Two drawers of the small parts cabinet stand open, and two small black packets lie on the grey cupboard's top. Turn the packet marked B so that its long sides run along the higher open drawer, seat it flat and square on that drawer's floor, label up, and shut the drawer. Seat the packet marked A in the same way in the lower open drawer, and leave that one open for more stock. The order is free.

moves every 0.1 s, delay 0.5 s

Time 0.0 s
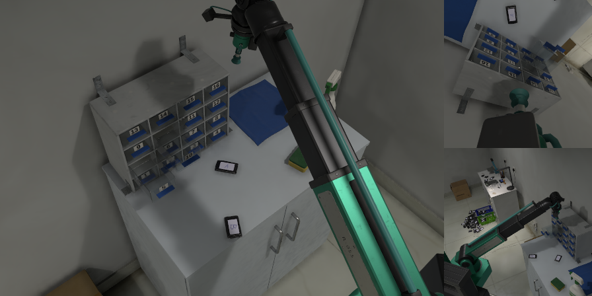C552 R509680462484599499492497400040e527643443

hold
R499505497501499500500
R499513493502498501500
R499521488506495502500
R498527485511491503500
R498531483514489504500
R498531483516488503500
R498530483516488503500
R498530483515488502500
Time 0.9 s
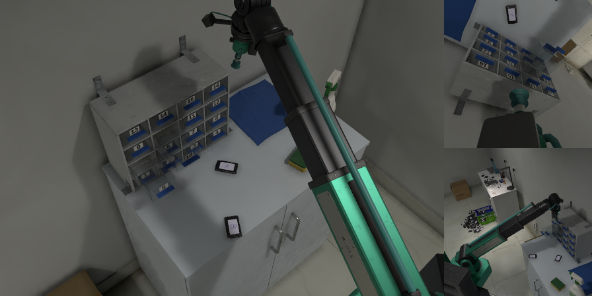C552 R509685460482598502496501400040e528648438

R499530482516488501500
R499530483516489501500
R498531482516489501500
R499531482516489500500
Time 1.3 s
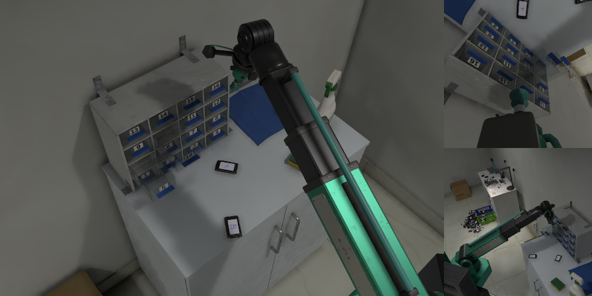C552 R508698452475595520512524404040e531662422

R499532481516489498500
R499534479516488496500
R499536478513487494500
R500539476509486491500
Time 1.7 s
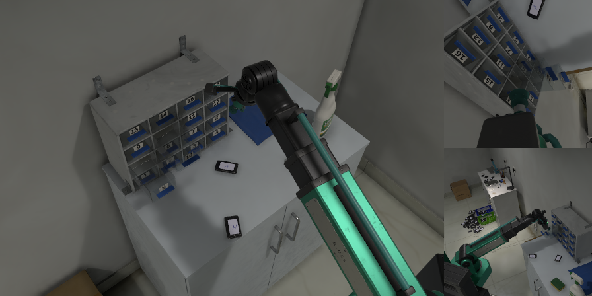C552 R507712445469588537528546415040e534678406

R500537477503487489500
R500536477498487487500
R500534478495487486500
R500531480493487486500
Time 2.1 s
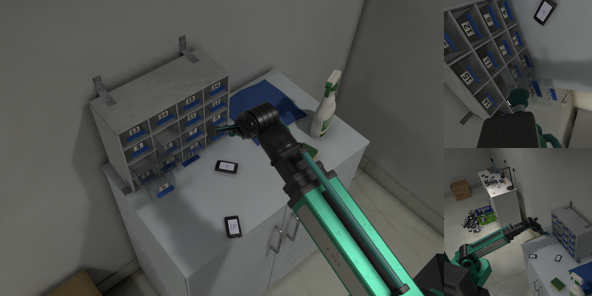C552 R507727436466579550545561434040e537694391

R500530480492487487500
R501530480491488487500
R502529480490488488500
R501528481490487489500
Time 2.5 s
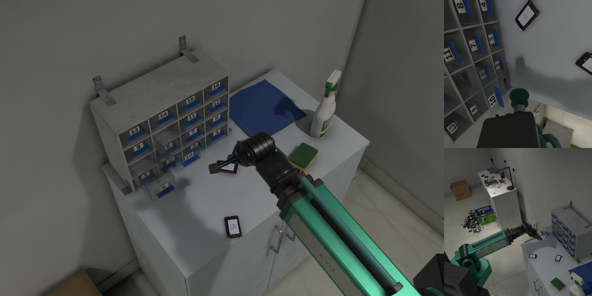C552 R507742426471585544567551446040e536704385

R501529480489487489500
R501528480489487489500
R502527481489487490500
R502528480489487491500
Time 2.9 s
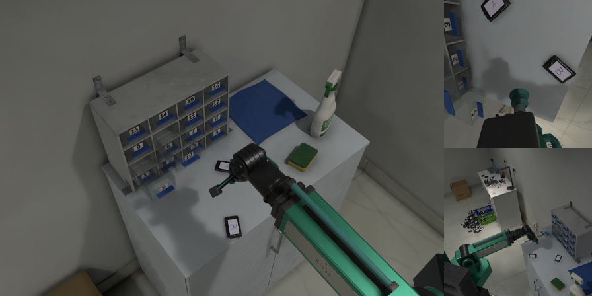C552 R507755417482594528584530455040e532711384

R501525482491490493500
R501521484494493496500
R502514490497497498500
R501506496
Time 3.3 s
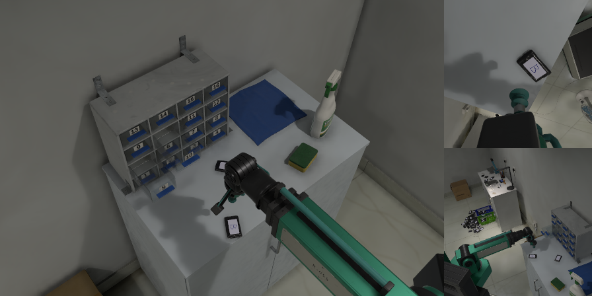C552 R508768409493599510595509470040e527719385

hold
hold
R500501500
R501511502
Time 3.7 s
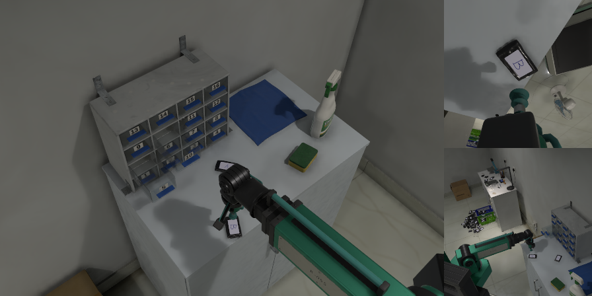C552 R509777402500600501598500480040e525726383

R502522505500500500460
R501531505
R501534503
R501528501
R500519500
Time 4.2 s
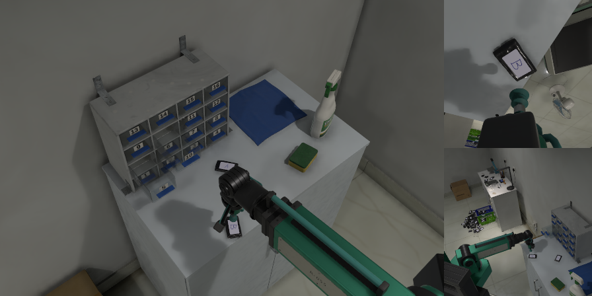C552 R509778402500600500598500480040e525728384

R500510500
hold
R500498500
R500490500
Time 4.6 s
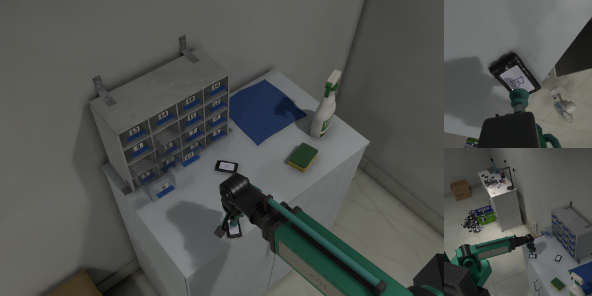C552 R509791404500600500598500480000e525739385

R499474501500498500500
R497459502500495500500
R495452505500493500500
R492449507500492500500
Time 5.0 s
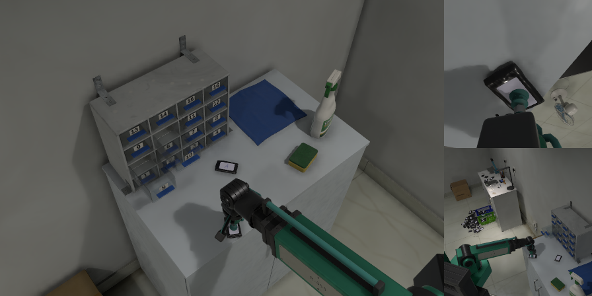C552 R509794404500600500598500480000e525740385

R489449510499491500500
R487450513499491500500
R484453516500491500500
R481454519500491500500
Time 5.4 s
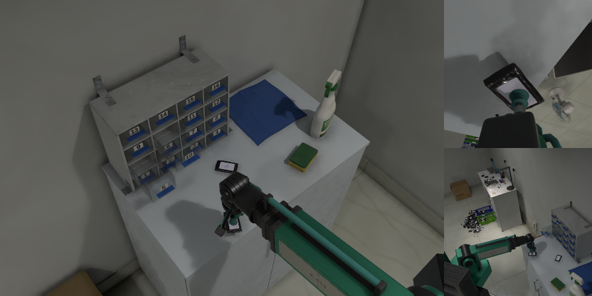C552 R508781405500600500599500484000e524728386

R477458522500491500500
R474461526500491500500
R471467529500491500500
R469473532500491500500
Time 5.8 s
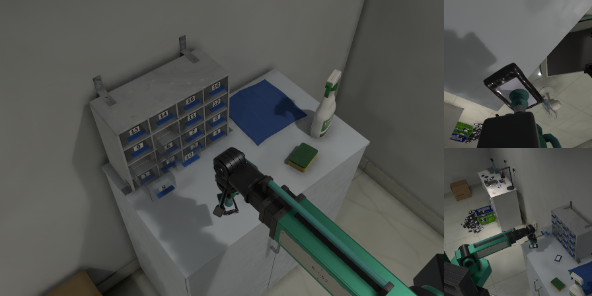C552 R504760409500600500600500497000e519710391

R466481534500491500500
R465487536500491500500
R464494537500491500500
R465501536501492500500
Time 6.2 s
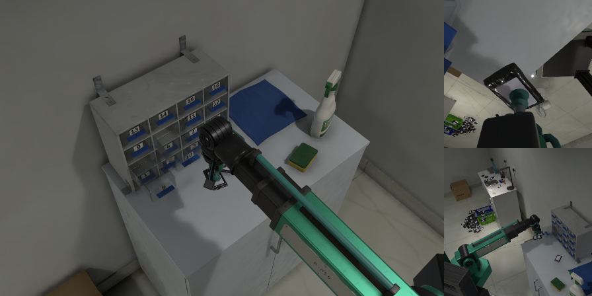C552 R493742419500600500599500511000e508696403

R474504527501494500500
R484504517
R493502507
R498501502
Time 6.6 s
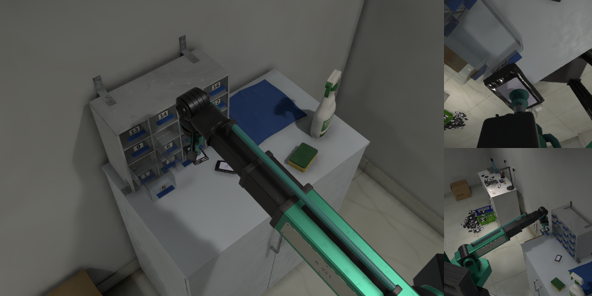C552 R479734434500600500597500524000e493690418

hold
hold
R501509501
R502519502500499500500
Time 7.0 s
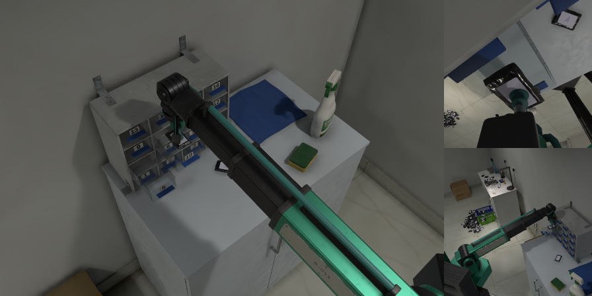C552 R469735445500600500595500531000e485691426

R501531502
R500539501
R500535500
R500524500
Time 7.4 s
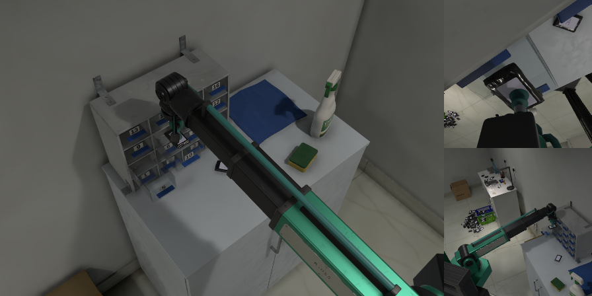C552 R469737445500600500595500531000e485692426

R500513500
R500507499500500500530
hold
R500502500
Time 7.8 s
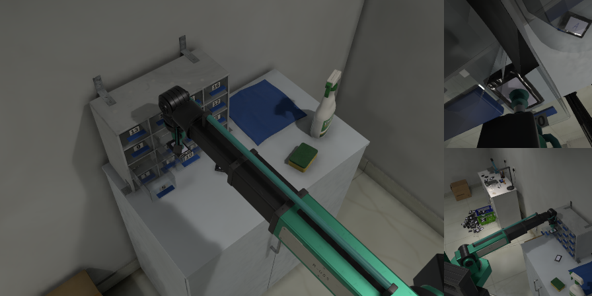C552 R469751445500600500595500532000e486705427

hold
hold
hold
R500499500
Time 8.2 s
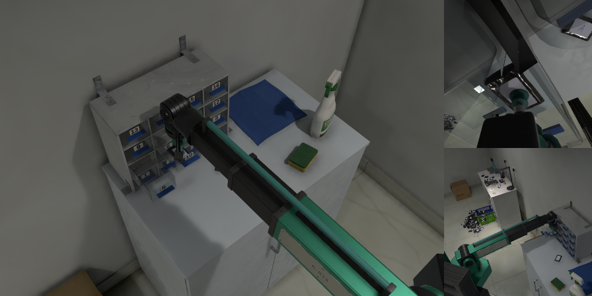C552 R469755445500600500595500532040e486708427

R500492500
R500483500
R500470500
R500462500
R500467500
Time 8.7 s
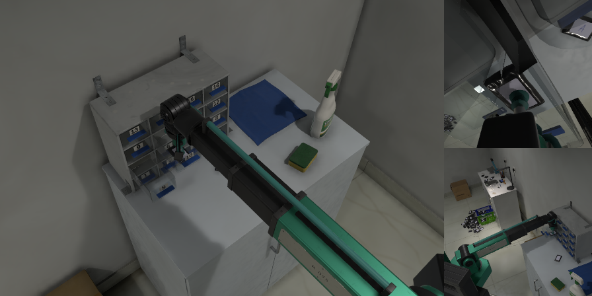C552 R469755445500600500595500532040e486708427

R500478500
R500491500
R499497500
hold
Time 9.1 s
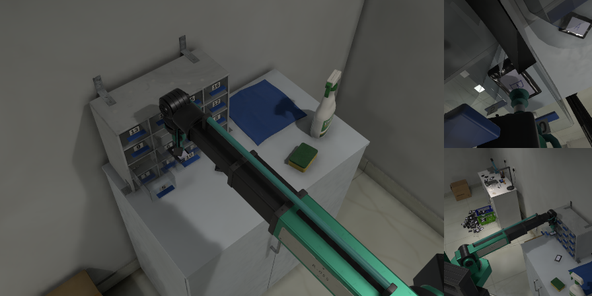C552 R469746445500600500595500532040e486698427

hold
R503498496502500502500
R507496492504500504500
R510495487508500507500
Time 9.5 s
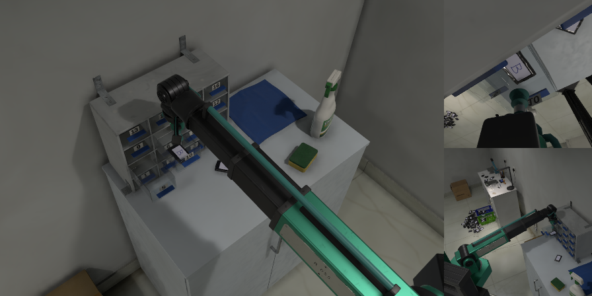C552 R469738445500600500595500532040e486693427

R512495485512500509500
R513497483514500510500
R513500482515500511500
R513503483514500512500
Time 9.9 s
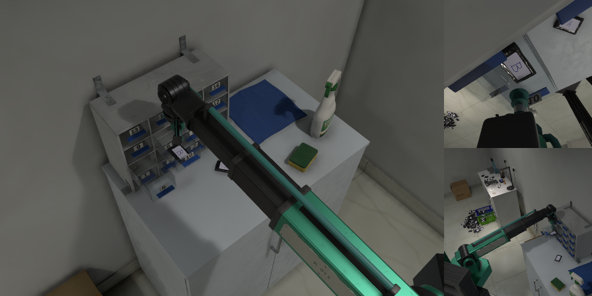C552 R470737444497600503595502532040e488692424

R512507485514500512500
R511511486514500511500
R509515487514500511500
R507517491515500512500
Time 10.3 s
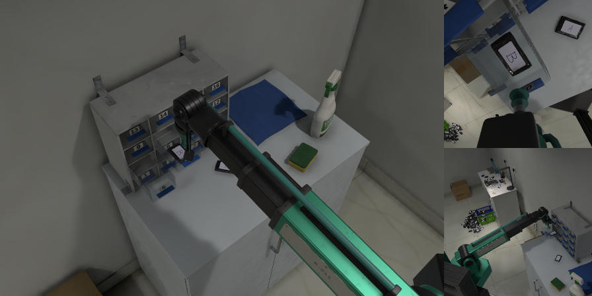C552 R476736437482596523594509533040e501694407

R505519494514500511500
R502520497514500511500
R498517501512500510500
R495511506508500507500
